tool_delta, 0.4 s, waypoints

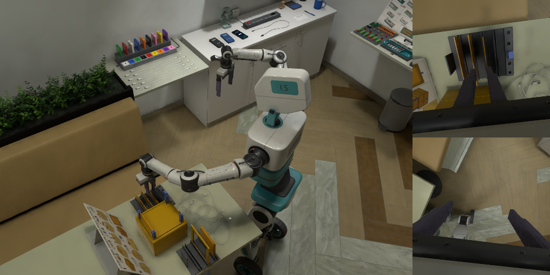R 137 1513 1860, 0 100 0, 55 0 84, 128. L -276 1770 1274, -1 100 -1, 81 1 59, 24. Base. Camera 1906, 1 72 69, 100 -2 0

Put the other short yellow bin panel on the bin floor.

R500500500 L512514531499500500500
